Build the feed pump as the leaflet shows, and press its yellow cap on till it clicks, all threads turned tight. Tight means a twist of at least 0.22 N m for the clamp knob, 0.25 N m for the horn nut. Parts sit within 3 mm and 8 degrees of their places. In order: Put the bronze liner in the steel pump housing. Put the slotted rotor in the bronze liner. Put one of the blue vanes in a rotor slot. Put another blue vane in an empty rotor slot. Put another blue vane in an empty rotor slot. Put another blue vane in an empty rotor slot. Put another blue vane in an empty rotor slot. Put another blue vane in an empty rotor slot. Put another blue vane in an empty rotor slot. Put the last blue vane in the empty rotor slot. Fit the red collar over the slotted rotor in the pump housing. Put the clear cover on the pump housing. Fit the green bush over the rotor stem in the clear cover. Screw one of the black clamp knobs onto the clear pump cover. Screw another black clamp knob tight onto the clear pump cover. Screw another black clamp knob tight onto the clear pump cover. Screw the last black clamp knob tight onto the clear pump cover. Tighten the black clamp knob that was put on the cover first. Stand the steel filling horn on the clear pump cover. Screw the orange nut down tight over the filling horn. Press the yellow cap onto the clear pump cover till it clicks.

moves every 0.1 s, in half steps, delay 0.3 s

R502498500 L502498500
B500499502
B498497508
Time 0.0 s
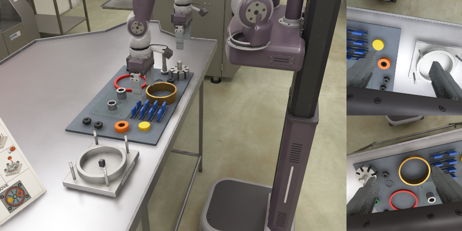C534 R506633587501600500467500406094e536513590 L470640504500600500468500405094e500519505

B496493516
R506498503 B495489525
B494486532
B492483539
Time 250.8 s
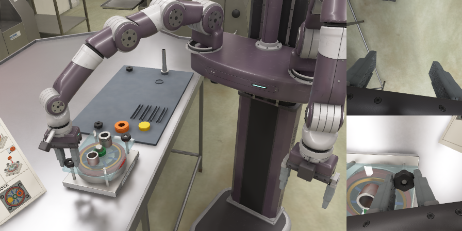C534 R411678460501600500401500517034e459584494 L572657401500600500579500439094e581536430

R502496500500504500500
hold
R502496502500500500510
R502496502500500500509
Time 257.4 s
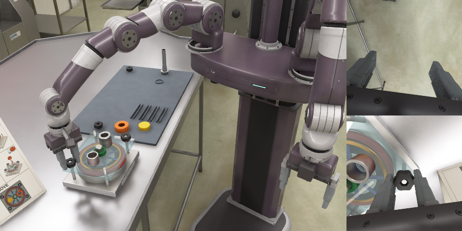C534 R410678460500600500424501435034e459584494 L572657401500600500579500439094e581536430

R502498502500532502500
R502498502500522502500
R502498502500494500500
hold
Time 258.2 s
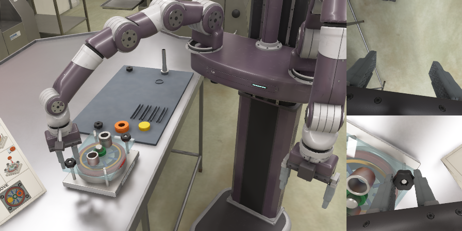C534 R410678460501600501408501460034e458585494 L572657401500600500579500439094e581536430

R502498500500520502500
R502498500498516502500
hold
hold
R502498500500506500510
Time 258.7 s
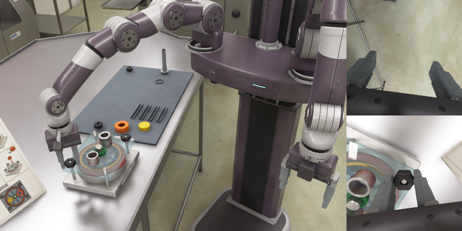C534 R410678460501600501406501467034e459585494 L572657402500600500579500439094e581536430

R502498500500504500509
hold
hold
R502494502
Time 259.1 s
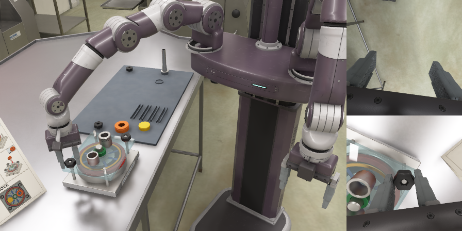C534 R411678460501600500405501468043e459584494 L572657402500600500579500439094e581536430

R502478502
R503460506500500500511
R503446525500490500500
R506442547500480500500
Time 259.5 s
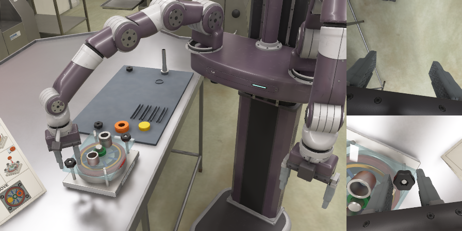C534 R411677460501600500405501469043e459584494 L572657401500600500579500439094e581536430

R507464568500470500500
R508492580500464500500
R507506586502464500500
R507508588502464500500
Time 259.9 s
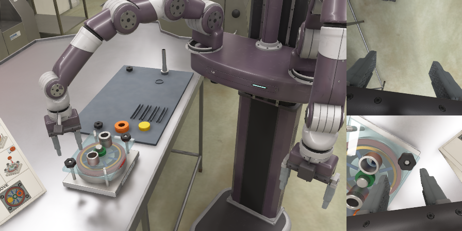C534 R411667466500600500409500459054e459572497 L572657401500600501579500439094e581536430

R509508588500462498500
R511508590500462498500
R510508592502464500500
R508508594502464500500
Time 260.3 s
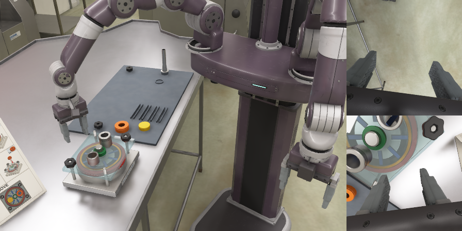C534 R412668485500600500424500435054e458564506 L572657401500600501579500439094e581536430

R508508594502462500500
R510510596502462500500
R510510598502464500500
R509512600500464500500
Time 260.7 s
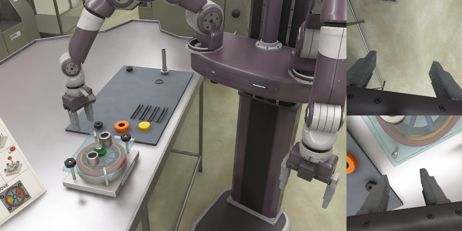C534 R414670505500600500445500417054e457560517 L572657402500600500579500439094e581536430

R509528590500468500500
R509546574502474500500
R505550543502484500500
R502542518
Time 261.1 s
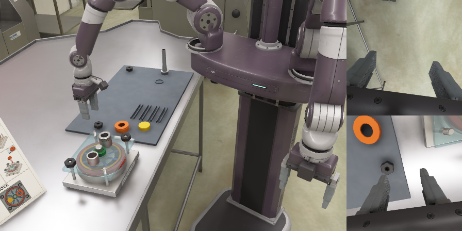C534 R416674526500600499470499405054e455558530 L572657402500600500579500439094e581536430

R501522504502498500500
hold
hold
hold
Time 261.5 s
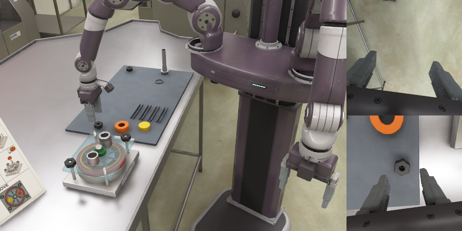C534 R417683534501600500480500402054e452566536 L572657402500600500579500439094e581536430

hold
hold
R502498498
R502498498
hold
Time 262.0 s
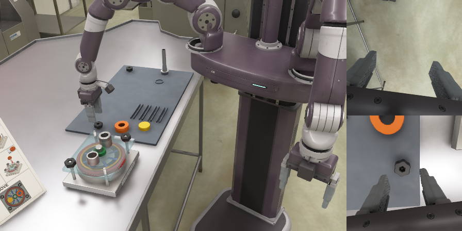C534 R417684534501600500480500402054e452566536 L572657402500600500579500439094e581536430

hold
R504512502500500500496
R507526505500500500494
R507536505
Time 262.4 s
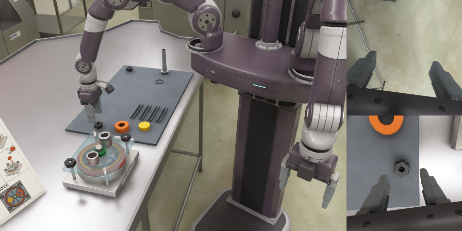C534 R417684533501600500480500402054e452566535 L572657402500600500579500439094e581536430

R506538503
R504534501
R502526500
R502514500
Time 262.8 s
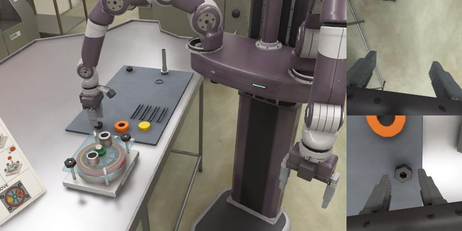C534 R418690534501600500480500402048e451570536 L572657402500600500579500439094e581536430

hold
hold
R504498501500500502460
R504498501500500502460
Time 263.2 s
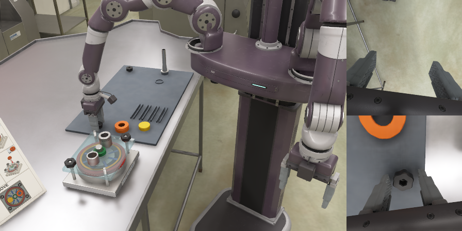C534 R418695534501600500480500402048e450576536 L572657402500600500579500439094e581536430

R502498500500500500464
hold
hold
hold
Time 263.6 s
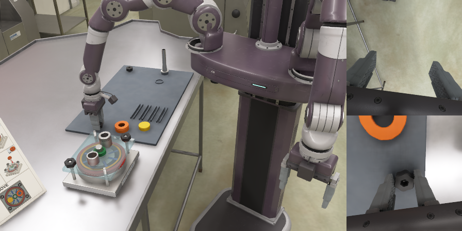C534 R418695534500600500480500402035e450576536 L572657402500600500579500439094e581536430

R502478500
R503458494500496500500
R505448474500484500500
R510448455500472500500
R511450445500466500500
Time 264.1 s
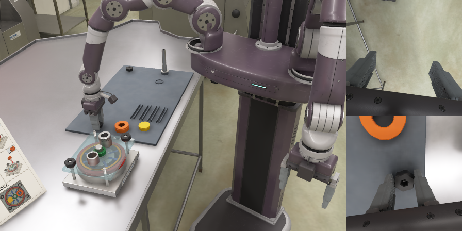C534 R418694534500600500480500402035e450574536 L572657402500600500579500439094e581536430

R511452443498464500500
R511452443498462498500
R511454443500462498500
R512454441500464500500
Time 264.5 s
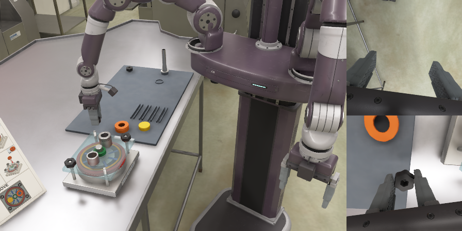C534 R419683525500600500498500400035e453565530 L572657402500600500579500439094e581536430

R512452441498464500500
R511454443498464500500
R511458447500466500500
R508466457500474500500
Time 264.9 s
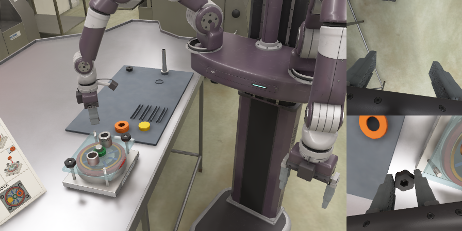C534 R421673513500600500526500403035e458557522 L572657402500600500579500439094e581536430

R506476471500482498500
R504486486498490498500
hold
hold
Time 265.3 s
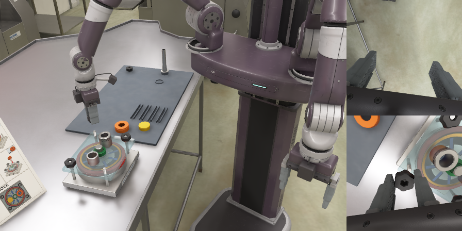C534 R423664501500600500549500413035e462551516 L572657401500600500579500439094e581536430

hold
hold
hold
R500516502
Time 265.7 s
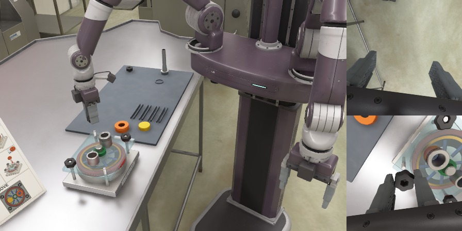C534 R423663499501600500553499415035e463551516 L572657402500600500579500439094e581536430

R500534502502500502500
R500540502
R502536500
R502520500
R502504502
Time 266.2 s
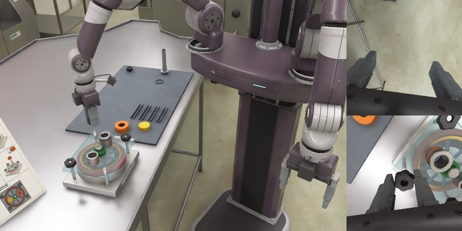C534 R423667499501600500553500415035e462553515 L572657402500600500579500439094e581536430

hold
hold
R502498500
R502500500
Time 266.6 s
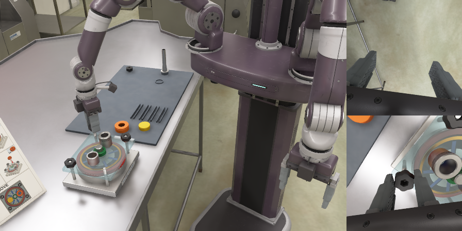C534 R423672499500600501553500415035e460557514 L572657401500600500579500439094e581536430

R502502500
R502506502498498500500
R502508502
R502508500
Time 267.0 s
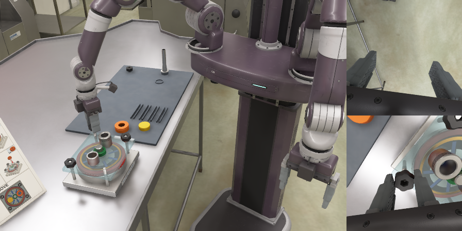C534 R423672499500600501553500415035e460557514 L572657401500600500579500439094e581536430

R500510500
R500510500
R502508502
R504508502
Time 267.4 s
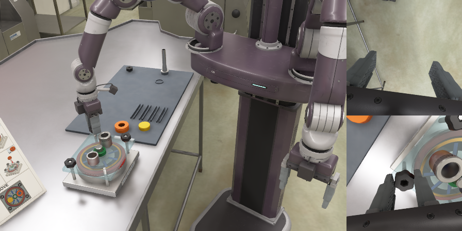C534 R423674499500600500553500415035e459559514 L572657402500600500579500439094e581536430

R502506502
R502504500
hold
hold
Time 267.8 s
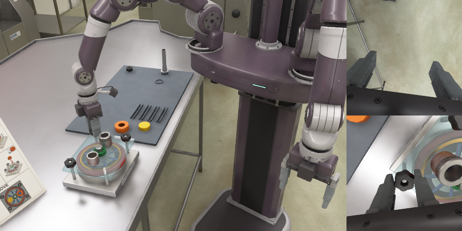C534 R423677499500600500553500415035e459561514 L572657401500600500579500439094e581536430

R502502500500542500500
R502502500500586500500
R502502500500600500500
R502502500500602500500
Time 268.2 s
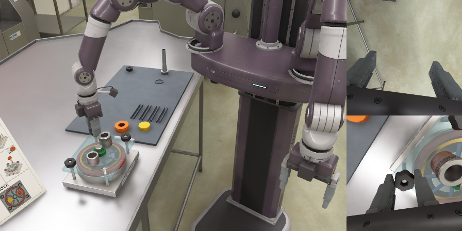C534 R423677499500600500550500413035e459561514 L572657402500600500579500439094e581536430

R502502500500600500500
R502502500500600500500
R500502500500602500500
R500502500500602500500
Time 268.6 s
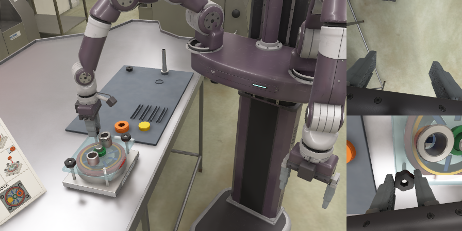C534 R423677499500600500478500402035e459561514 L572657401500600500579500439094e581536430

R500502500500602500500
R500502500500602500500
R500502500500602500500
R500502500500600500500
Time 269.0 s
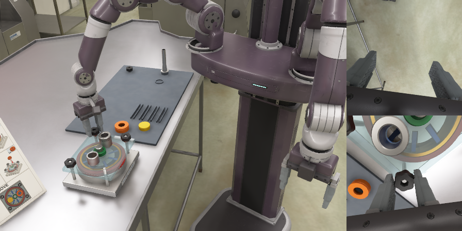C534 R423677499500600501417500444035e459561513 L572657401500600500579500439094e581536430

R500502500500600500500
R500502502500602500500
R500502502500602502500
R500502502500594502500
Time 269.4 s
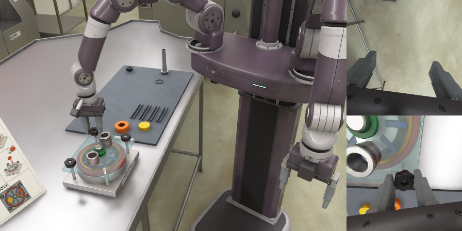C534 R423677499500600501401500516035e459561513 L572657402500600500579500439094e581536430

R500502502500560500500
hold
hold
hold
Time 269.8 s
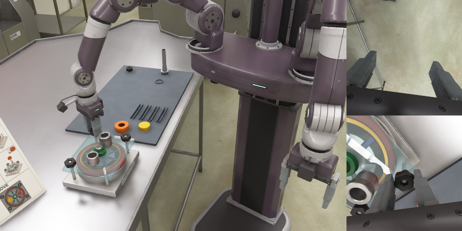C534 R423677499501600501435500576035e458562514 L572657401500600500579500439094e581536430

R500498502
hold
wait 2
R502498502
hold
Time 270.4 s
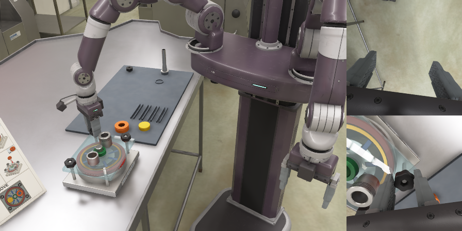C534 R423677499501600501438500578035e458562514 L572657401500600500579500439094e581536430

hold
hold
R502498502500500500510
R502498502500500500508
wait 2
R502498500500490500500
R500500500500454500500
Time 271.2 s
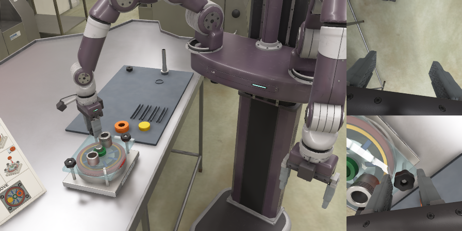C534 R423677499501600501438500578043e458561514 L572657401500600500579500439094e581536430

R500502500500416502500
R502500500500400502500
R504498501500396500500
R504498501500396498500
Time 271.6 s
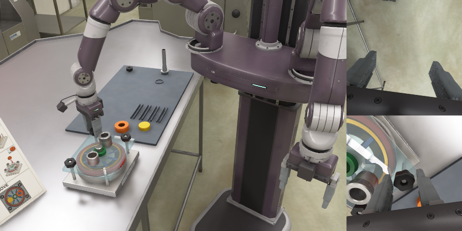C534 R423677499501600501427500568043e458562514 L572657401500600500579500439094e581536430

R502498502500396500500
R502498502500398500500
R502498502500398500500
R502498500500396500500
